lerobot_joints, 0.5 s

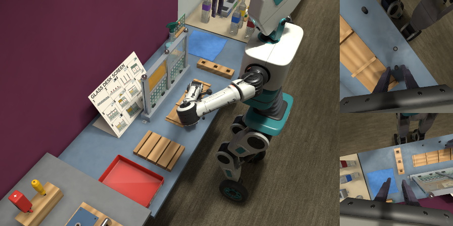R joints 124 53 -100 95 -67 105 64, 440 -290 1119, 0 0 -100, 34 94 0, 39. L joints 78 56 -113 125 64 -69 -44, 318 225 753, 0 0 -100, -87 50 0, 39. Torso joints 353. Base. Camera -97 1227 2108, 32 -56 -77, -87 -49 -1
{"right_j1.pos": 124.4, "right_j2.pos": 52.7, "right_j3.pos": -99.9, "right_j4.pos": 95.2, "right_j5.pos": -67.4, "right_j6.pos": 105.4, "right_j7.pos": 63.6, "right_grip.pos": 31, "left_j1.pos": 77.9, "left_j2.pos": 55.8, "left_j3.pos": -112.6, "left_j4.pos": 125.3, "left_j5.pos": 64.1, "left_j6.pos": -68.6, "left_j7.pos": -44.2, "left_grip.pos": 31, "t1.pos": 353.2, "forward.pos": 0.0, "left.pos": 0.0, "turn_left.pos": 0.0}

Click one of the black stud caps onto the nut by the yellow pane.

{"right_j1.pos": 124.4, "right_j2.pos": 52.7, "right_j3.pos": -99.9, "right_j4.pos": 95.2, "right_j5.pos": -67.4, "right_j6.pos": 105.4, "right_j7.pos": 63.6, "right_grip.pos": 31, "left_j1.pos": 75.5, "left_j2.pos": 54.7, "left_j3.pos": -113.3, "left_j4.pos": 123.2, "left_j5.pos": 61.7, "left_j6.pos": -66.7, "left_j7.pos": -43.9, "left_grip.pos": 31, "t1.pos": 353.2, "forward.pos": 0.1, "left.pos": 0.0, "turn_left.pos": 0.0}
